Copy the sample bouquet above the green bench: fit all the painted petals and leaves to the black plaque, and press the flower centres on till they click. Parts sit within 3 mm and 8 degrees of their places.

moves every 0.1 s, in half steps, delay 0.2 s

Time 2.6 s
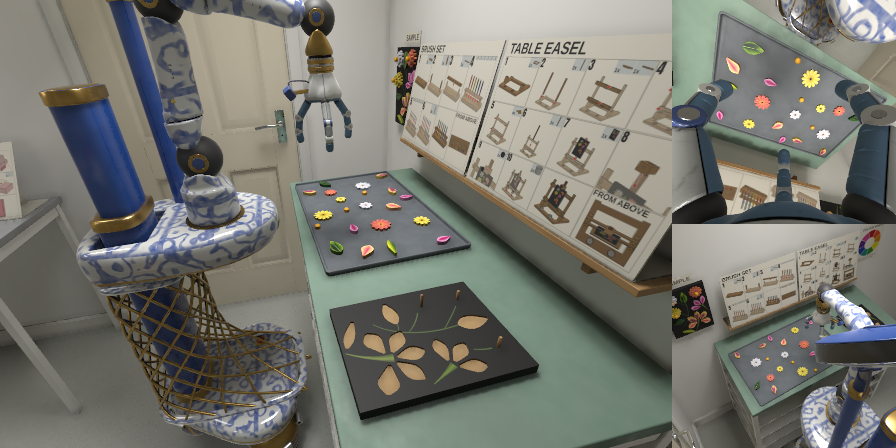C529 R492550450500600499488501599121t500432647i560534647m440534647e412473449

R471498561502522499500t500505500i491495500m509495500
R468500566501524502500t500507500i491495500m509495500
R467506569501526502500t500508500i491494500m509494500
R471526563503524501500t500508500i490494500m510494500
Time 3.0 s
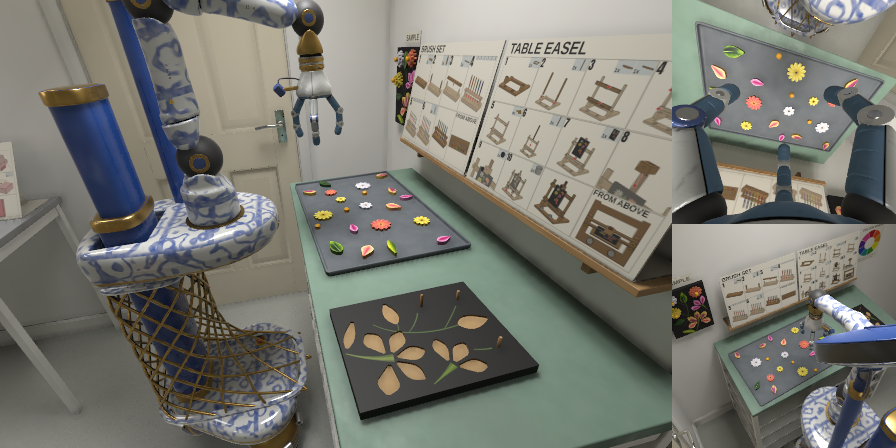C529 R486550463500600499504501600100t500439647i548528647m452528647e407473449

R474550554503520501500t500508500i490494500m510494500
R482566540501516502500t500508500i489494500m511494500
R489574529500510500500t500508500i489494500m511494500
R492576520502506499500t500511499i495497499m505497499
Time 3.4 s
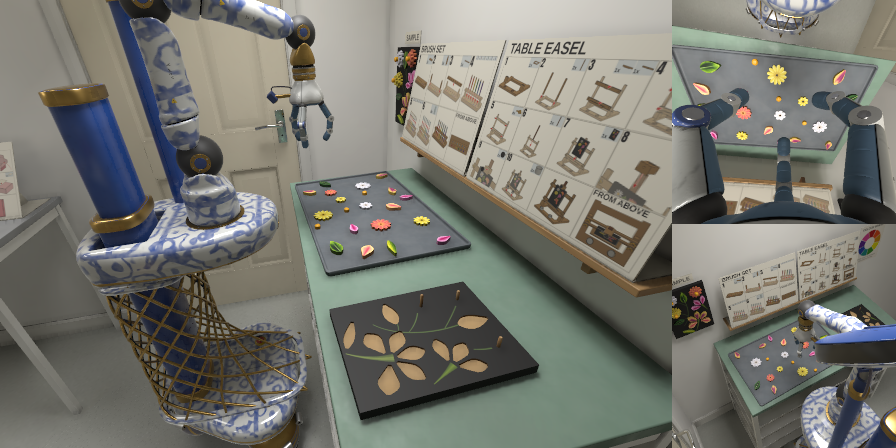C529 R480558476500600499521501598074t500449647i537521647m463521647e405473449

R492578513502506499500t500512499i495497499m505497499
R495576510t500512500i496498500m504498500
R498574507502502499500t500502500i495497499m505497499
R498568505502502499500t500512497i481489493m519489493
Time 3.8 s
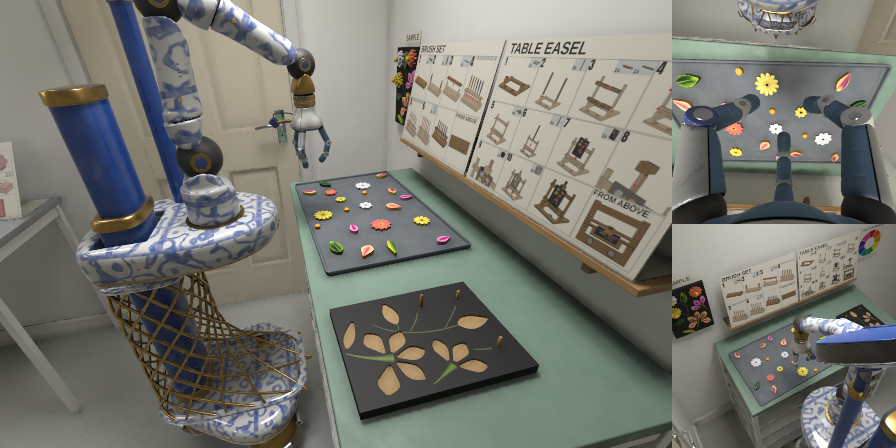C529 R478575480499600499526501596053t500463646i528516646m472516646e411473452

R498564505500502500500t500504500i499500500m501500500
R499558503t500509498i493496498m507496498
R501552502t500498501i509505503m491505503
R500544500501502497500t500498501
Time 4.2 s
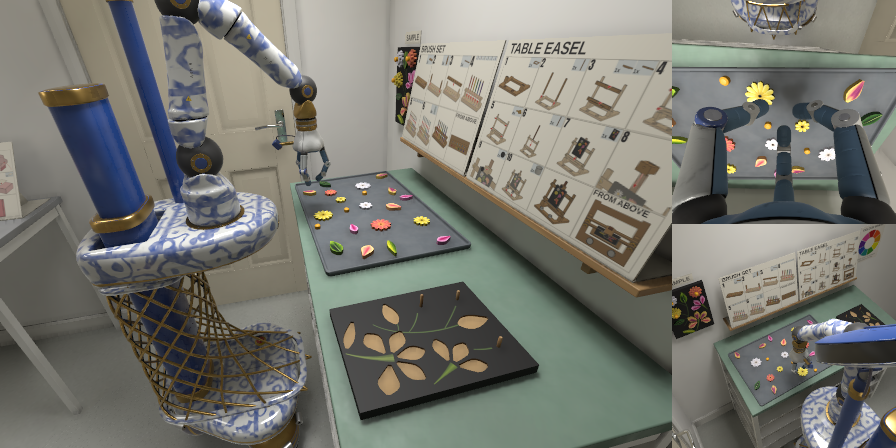C529 R477590481499600499527501596032t500472646i519511644m481511644e420474456

R500540500
R500534500
R500530500500500500500
R500522500
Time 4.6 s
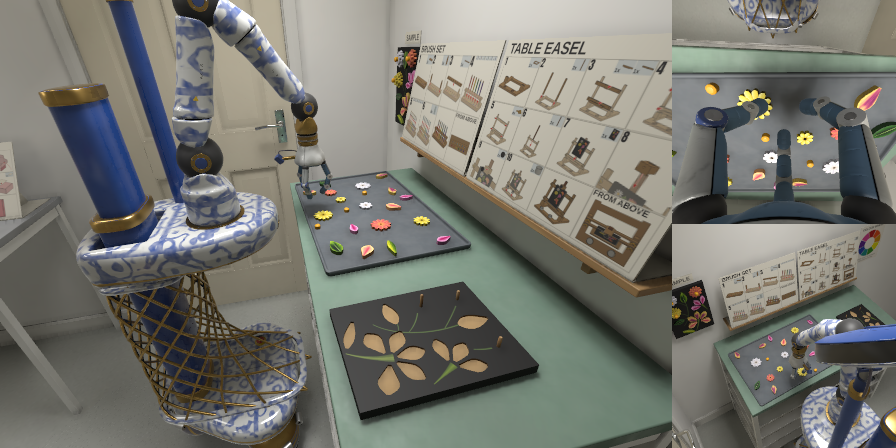C529 R477600482500600500528501596043t500471646i525515646m475515646e427475459

R500514500
R500508500
R500506500
R500504500
